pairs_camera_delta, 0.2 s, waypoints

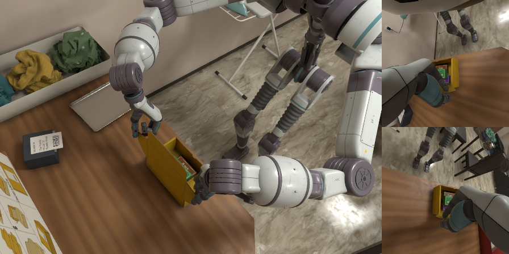R -186 25 1102, -39 77 51, 90 20 39, 0, tips 21 44 154, 24 72 156, 9 55 93. L 18 226 986, -46 70 55, -12 57 -82, 1, tips 21 -41 153, 24 -70 156, 9 -55 93. Base. Camera 1895, 10 -57 -82

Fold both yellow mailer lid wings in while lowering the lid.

R: position x=+7 y=-1 z=+3 rotation rx=-2.4 ry=+4.5 rz=+2.8 grip=+1 thumb thumb_x=+3 thumb_y=+24 thumb_z=-9 index index_x=+4 index_y=-23 index_z=-9 middle middle_x=+0 middle_y=+0 middle_z=-7 | L: position x=+4 y=-5 z=+4 rotation rx=+3.0 ry=-4.0 rz=-2.8 grip=-1 thumb thumb_x=+3 thumb_y=-24 thumb_z=-8 index index_x=+4 index_y=+23 index_z=-9 middle middle_x=+0 middle_y=+1 middle_z=-5 | base forward=+0 left=+0 turn_left=+0.0
